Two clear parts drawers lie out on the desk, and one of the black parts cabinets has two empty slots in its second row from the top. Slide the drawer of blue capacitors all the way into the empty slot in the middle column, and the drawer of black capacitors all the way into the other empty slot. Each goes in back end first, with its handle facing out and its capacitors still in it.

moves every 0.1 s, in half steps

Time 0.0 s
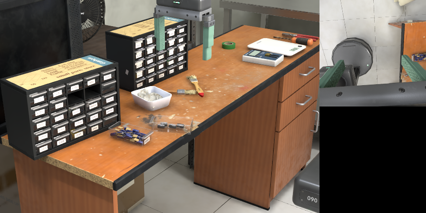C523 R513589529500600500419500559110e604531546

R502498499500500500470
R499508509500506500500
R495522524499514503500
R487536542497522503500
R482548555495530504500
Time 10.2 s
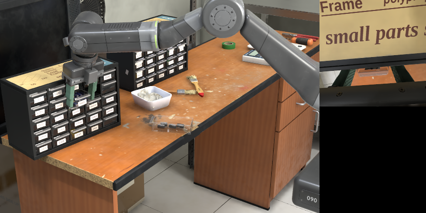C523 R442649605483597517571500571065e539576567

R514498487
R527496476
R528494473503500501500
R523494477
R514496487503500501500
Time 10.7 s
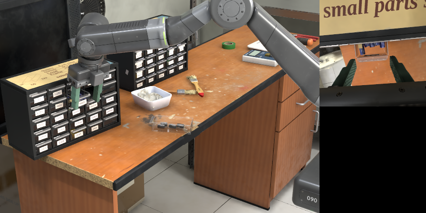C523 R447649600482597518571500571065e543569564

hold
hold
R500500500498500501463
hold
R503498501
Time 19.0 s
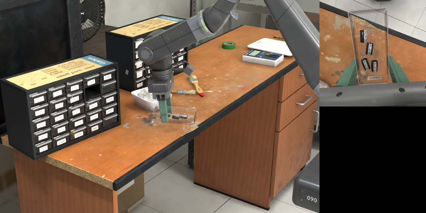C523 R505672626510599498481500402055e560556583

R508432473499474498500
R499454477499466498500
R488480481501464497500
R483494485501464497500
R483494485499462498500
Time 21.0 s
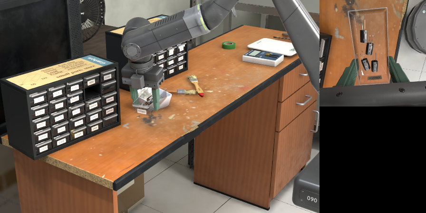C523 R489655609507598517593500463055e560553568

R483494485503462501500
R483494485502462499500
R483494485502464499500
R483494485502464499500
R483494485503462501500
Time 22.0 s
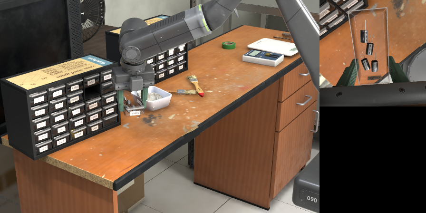C523 R479653601492598521594500533055e561552563

R483492485501464502500
R483494485501464502500
R483492485503464501500
R483494485503466501500
R486494488501472502500
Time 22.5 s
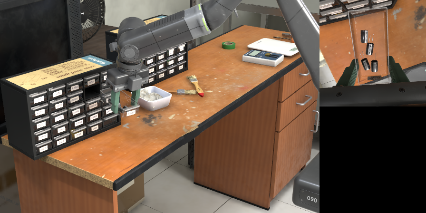C523 R474651597485597518578500563055e561552562

R487488499500480500500
R485482506500488500500
R490488507
R497494503
hold
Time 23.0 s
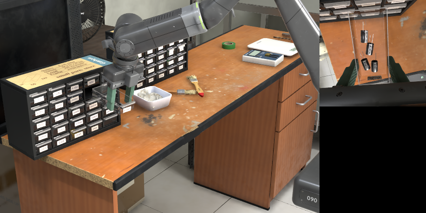C523 R470649598483597517571500571055e560552563

hold
R490508507500510500500
R477516512500516500500
R473516514501514502500
R481508512503508503500
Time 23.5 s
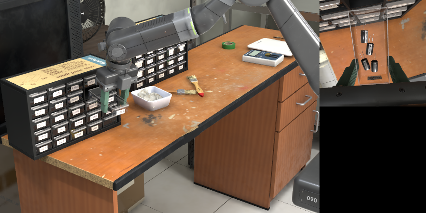C523 R466652600485597518576500564055e555556564

R489502509
R492502508
R492500508
R493500505
R493498505
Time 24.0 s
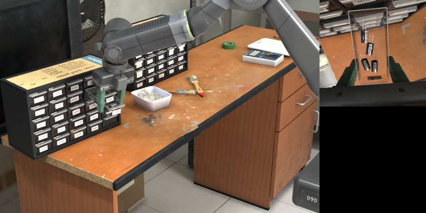C523 R463653602484597520577500563055e553558564

R495496509497496497500
R495490515491492493500
R497486519486488488500
R496484521486488487500
R496486517488490488500
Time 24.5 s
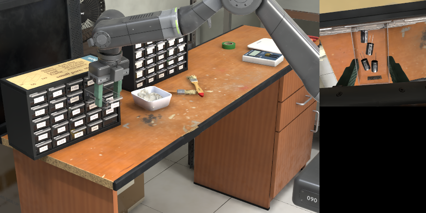C523 R461650607491599509572500570055e550563569

R498490512493494494500
hold
hold
hold
R492500508
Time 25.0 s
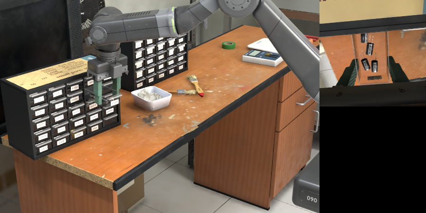C523 R461649608493599507570500571055e548565571

R483500516
R474500526
R473498529
R476498525500500500500
R484498518500500500510
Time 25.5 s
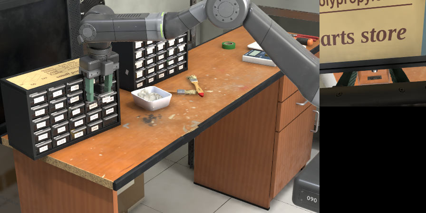C523 R454649614493600507570500571055e543572574

R493500509
hold
hold
R503498497
R512496488504500505500
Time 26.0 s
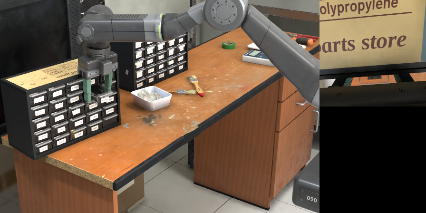C523 R454650615493599507570500571065e542574575

R523496477508500508500
R534492466512500512500
R539494464514500513500
R534494468511500511500
R523496477508500508500
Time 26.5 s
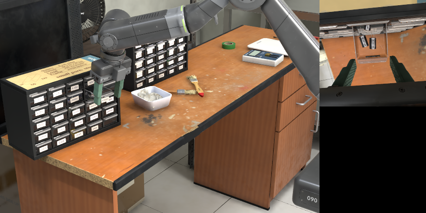C523 R462649607483597517570500571065e552560568

R511498489
hold
R502498499
R503498501500500500463
hold
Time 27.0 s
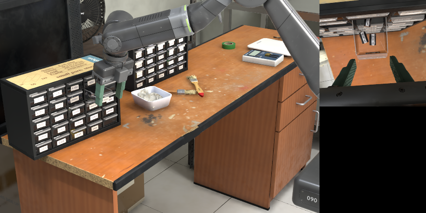C523 R462649606482597518570500571061e554558566

hold
R502498499
hold
hold
R500498500
R493498509
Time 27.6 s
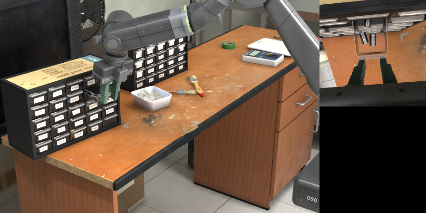C523 R462648606482597518570500571028e554558566

R484500518
R475500528
R468500533
R467498536
R468498533
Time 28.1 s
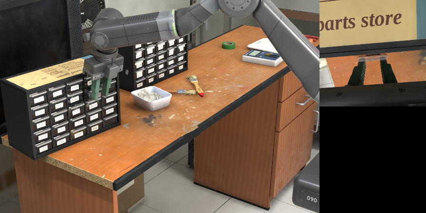C523 R454649614482597518571500571028e548565570

R476498525
R487498514
R494498507
R499498503
R501498502
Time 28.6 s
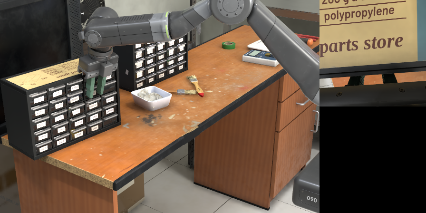C523 R451649617482597518570500571028e545569573

hold
hold
R515498485
R530494468500500500540
R537478450500500500540
R537464439500500500540
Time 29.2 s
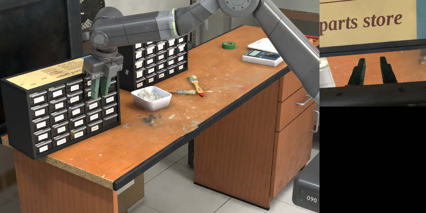C523 R456647612482597518570500571028e549563569

R530452433500500500540
R524448438500500500540
R516454450500500500540
R511466465500500500526
R507482482
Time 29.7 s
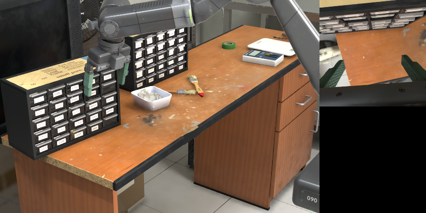C523 R461635597482597519571500571110e558554562

hold
hold
hold
hold
hold
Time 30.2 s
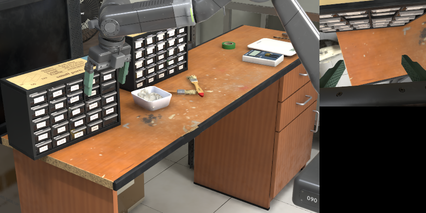C523 R461635596482597518570500571110e558554561

hold
hold
hold
hold
hold
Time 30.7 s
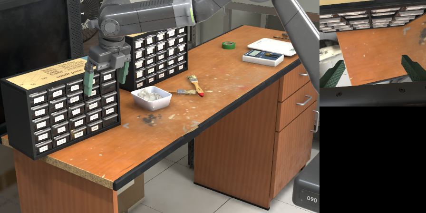C523 R461635596482597518570500571110e558554561

done
